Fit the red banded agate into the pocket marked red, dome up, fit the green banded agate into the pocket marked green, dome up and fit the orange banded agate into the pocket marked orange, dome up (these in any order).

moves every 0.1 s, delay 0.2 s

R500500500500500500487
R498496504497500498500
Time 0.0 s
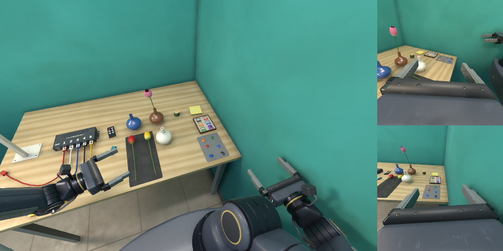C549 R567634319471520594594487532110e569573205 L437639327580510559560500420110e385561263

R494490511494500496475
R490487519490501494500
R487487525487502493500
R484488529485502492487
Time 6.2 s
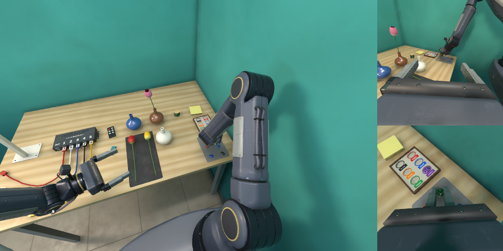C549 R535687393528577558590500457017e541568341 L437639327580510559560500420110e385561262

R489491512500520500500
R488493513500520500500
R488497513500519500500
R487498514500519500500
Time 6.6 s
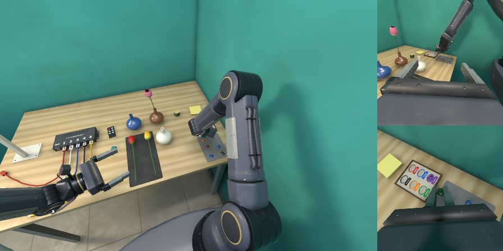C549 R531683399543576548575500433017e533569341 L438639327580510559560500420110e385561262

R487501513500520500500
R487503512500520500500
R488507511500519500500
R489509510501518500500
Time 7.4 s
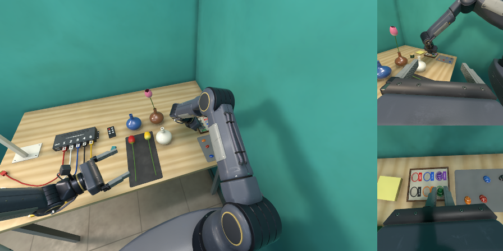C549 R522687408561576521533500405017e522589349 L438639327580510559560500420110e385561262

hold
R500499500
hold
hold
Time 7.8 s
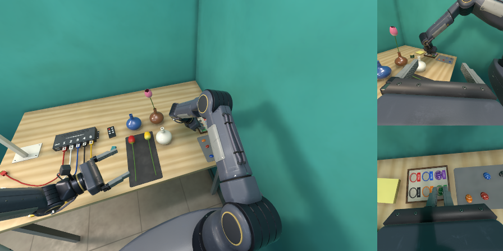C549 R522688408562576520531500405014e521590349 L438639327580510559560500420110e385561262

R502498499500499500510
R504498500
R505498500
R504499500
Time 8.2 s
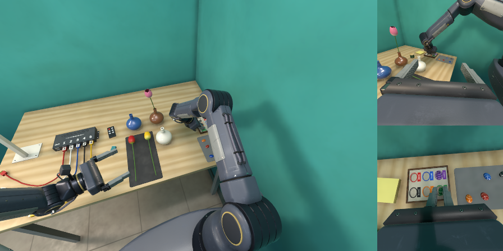C549 R523687408561576520532500405022e522589349 L438639327580509559560500420110e385561262

hold
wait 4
R501501498500501500496
R502502497
R502503497500501500500
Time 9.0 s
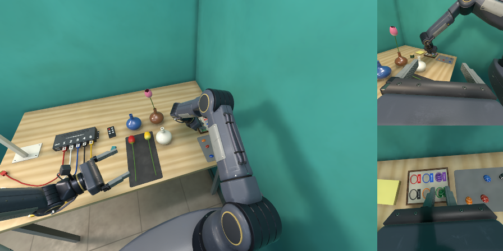C549 R524687408561576520532500405024e522589349 L438639327580510559560500420110e385561262

R501503499
R500503499
R500503499
R501503500
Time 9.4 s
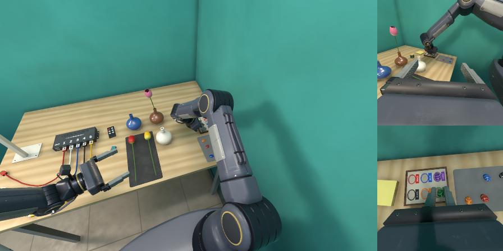C549 R524689407562576519530499405020e522590350 L438639327580510559560500420110e385561262

R501502500
hold
R501502499501500501497
hold
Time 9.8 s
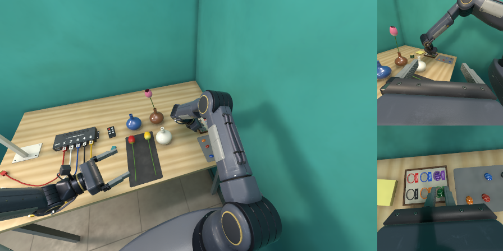C549 R524690408562576519530499405020e522591350 L438639327580509559560500420110e385561262

hold
hold
R501502500500500500497
hold
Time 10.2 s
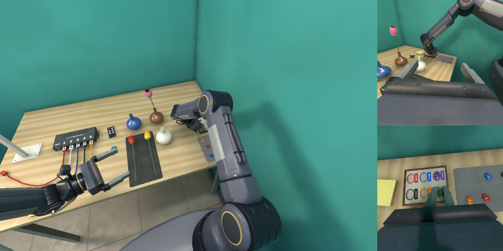C549 R524690408562576520530500405017e522591350 L438639327580509559560500420110e385561263

hold
R500502500500500501500
hold
hold
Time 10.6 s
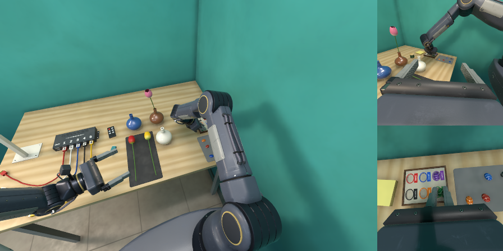C549 R524690408562576519530500405015e522591350 L438639327580509559560500420110e385561263

R500500500
R500499500
R500498502
R501498503
R501499504
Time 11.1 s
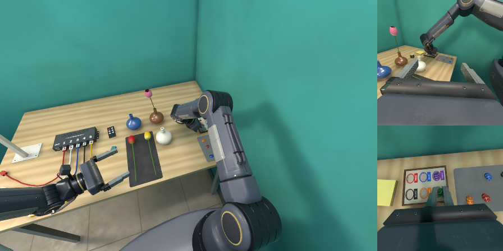C549 R524690408562576519530500405014e522591350 L438639327580510559560500420110e385561262

R500500504
hold
R500499500
hold
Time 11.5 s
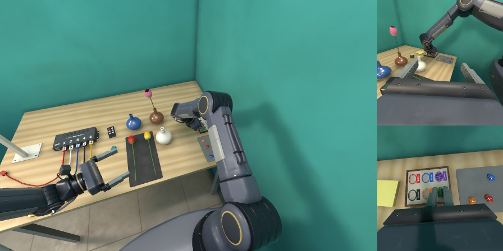C549 R524690410561577519530500405014e522592350 L438639327580510559560500420110e385561262

hold
hold
R500500499
R501501499
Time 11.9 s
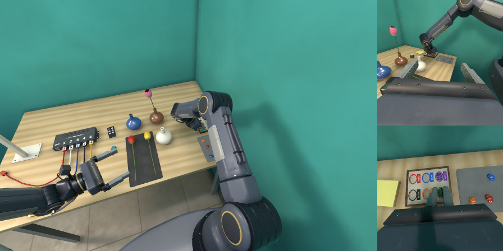C549 R524689409561577519530500405014e522592350 L438639327580510559560500420110e385561262

hold
R501502500500500500504
hold
R501501500500500500508
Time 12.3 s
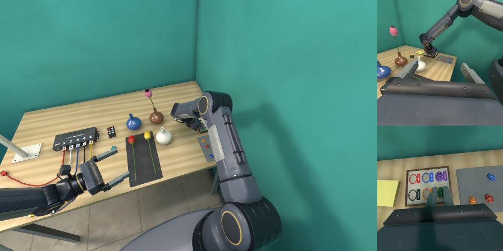C549 R524690410562576519530500405015e522592350 L438639327580509559560500420110e385561262

R501501499
hold
hold
hold
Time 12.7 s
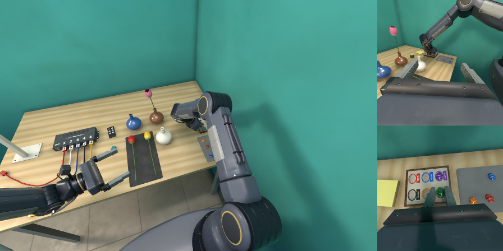C549 R524690409562576519530500405023e522592350 L438639327580510559560500420110e385561262

hold
R501493499
R500486497500499500503
R500480486500496500500
R500480472500493500504
R501488459501491500500
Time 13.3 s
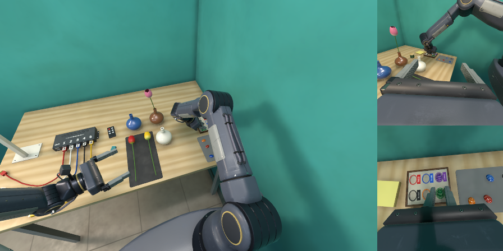C549 R524687409561576520531500405023e523587349 L438639327580510559560500420110e385561262

R501500454500490500500
R501509461500491500500
R500513476500494500500
R500510489500497500500
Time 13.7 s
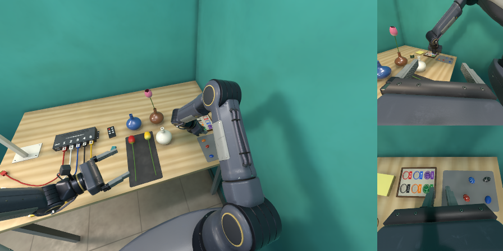C549 R524684392558576529544500410027e524575344 L438639327580509559560500420110e385561262

hold
hold
hold
R501500499
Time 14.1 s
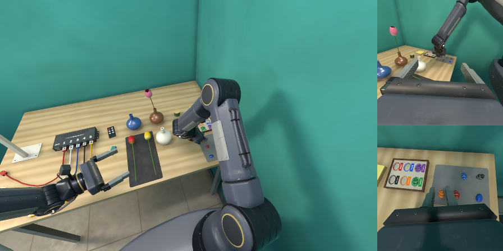C549 R524687388557576531548501412027e523575344 L438639327580509559560500420110e385561262

hold
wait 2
R501507499500501500500
R501514499500501500494
R501515498500501500500
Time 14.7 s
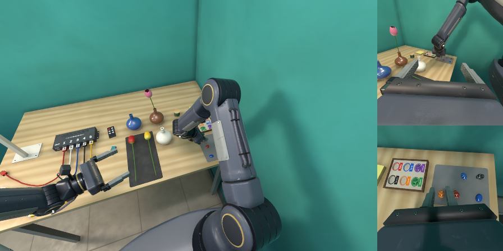C549 R524688388557576531547501412027e523576344 L438639327580509559560500420110e385561262

R501509499500501500500
R501504499
hold
R500501501500500500497
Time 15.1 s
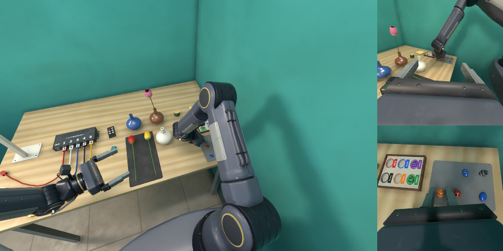C549 R524692388558576530546500411021e522580346 L438639327580509559560500420110e385561263

hold
hold
hold
R501501499500500501497
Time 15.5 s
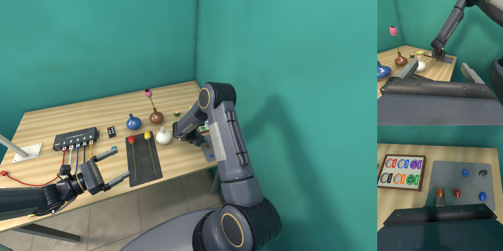C549 R524692388558576530546500411018e521580346 L438639327580509559560500420110e385561263

hold
R501501499500500500496
hold
hold
R501495500
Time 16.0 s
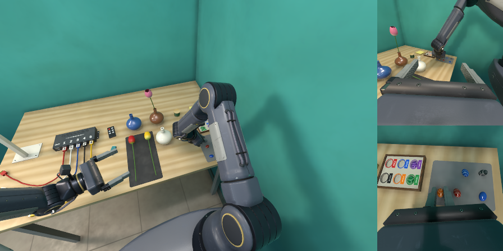C549 R524692388558576530546500411017e521580346 L438639327580509559560500420110e385561263

R500488502
R499478511500502500500
R497474523500505500500
R495480536500507500500
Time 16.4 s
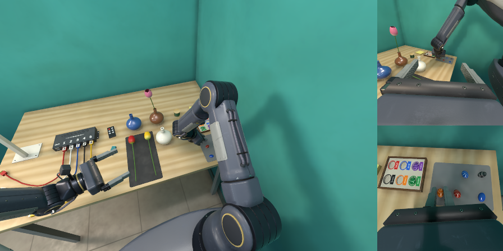C549 R524688390558576529545500411017e523577345 L438639327580509559560500420110e385561262

R494489545501507500500
R493499549501507500500
R493505547501507500500
R495511535500506500500
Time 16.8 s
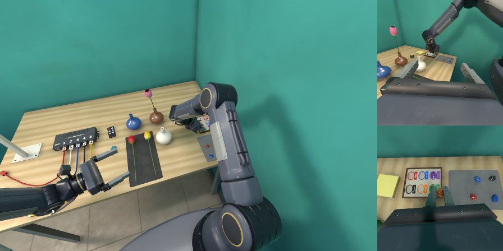C549 R521683407561576523536500407017e522585348 L438639327580510559560500420110e385561262

R497513521501503500500
R499509509501501500500
R500504503
hold
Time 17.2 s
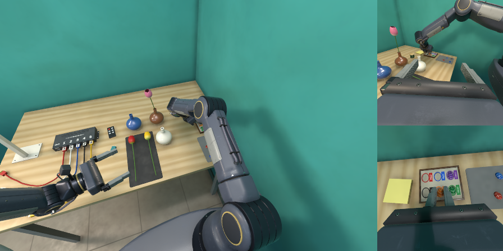C549 R520688418562576519530500405017e518599351 L438639327580510559560500420110e385561262

hold
hold
R503502501
R506505502
R505506501
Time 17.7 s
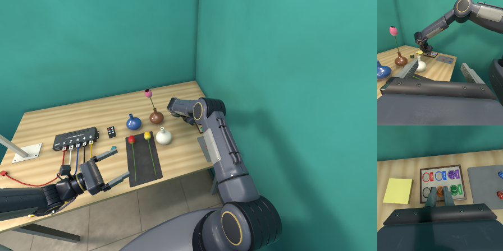C549 R520688418562576519530500405017e518600351 L438639327580509559560500420110e385561262

R502504500
hold
R500501499500500500510
R500500499500500500505
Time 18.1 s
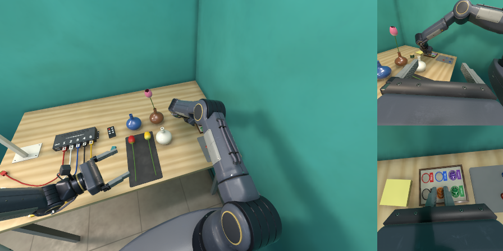C549 R521690419562576519530500405017e518601352 L438639327580510559560500420110e385561262

hold
hold
hold
hold
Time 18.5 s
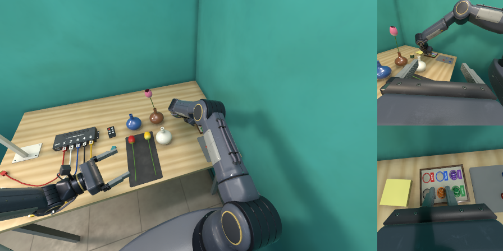C549 R521690419562576519530500405027e518602352 L438639327580509559560500420110e385561262

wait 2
R501495499
R501491498500500501490
R502491492
R503495485500499500495
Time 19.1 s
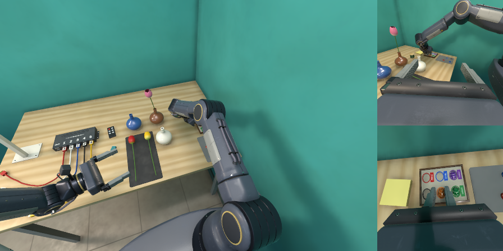C549 R521689419562576519530500405015e519600351 L438639327580510559560500420110e385561262

R504497480
R504498477500498501500
R504500481
R503502489
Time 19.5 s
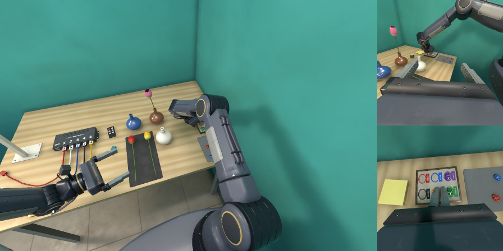C549 R522687413562576520531500405004e521592350 L438639327580509559560500420110e385561262

R501503495
R501503498
R501502499
R501502499
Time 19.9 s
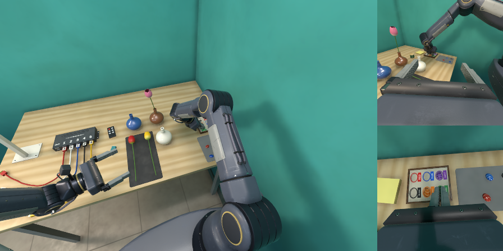C549 R523689408561577521532500405004e522590350 L438639327580509559560500420110e385561262

hold
R501501500
R501501500
R501502499
